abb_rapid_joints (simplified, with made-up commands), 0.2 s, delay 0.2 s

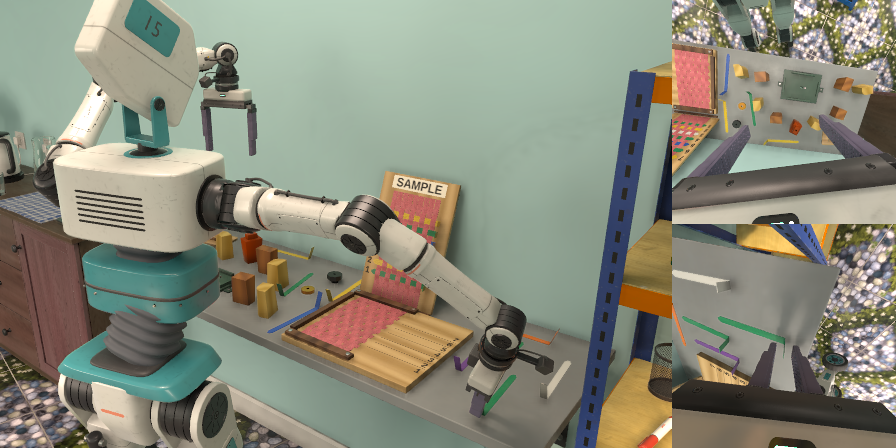R joints 65 112 -124 57 -14 60 10, 105 -731 37, 39 18 -91, -91 23 -34, 29. L joints 132 8 -115 60 -46 98 -134, 504 65 407, 0 0 -100, 0 100 0, 128. Torso joints 388. Base. Camera -1012 -879 816, 87 36 -34, 38 -92 -1
T_ROB_R: MoveAbsJ [65.3,111.9,-123.9,57.2,-13.9,59.9,10.1], v10, fine, tool0;
T_ROB_R: g_MoveTo 28.9;
T_ROB_L: MoveAbsJ [131.8,8.0,-114.9,59.9,-46.2,97.6,-134.4], v10, fine, tool0;
T_ROB_L: g_MoveTo 128.0;
Set_torso [387.8];
Set_base [0.0,0.0,0.0];

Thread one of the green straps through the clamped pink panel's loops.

T_ROB_R: MoveAbsJ [65.7,111.5,-124.6,57.1,-13.6,59.5,9.9], v20, fine, tool0;
T_ROB_R: g_MoveTo 0.3;
T_ROB_L: MoveAbsJ [131.8,7.9,-114.9,59.8,-46.2,97.6,-134.4], v10, fine, tool0;
Set_base [-0.2,0.0,0.0];
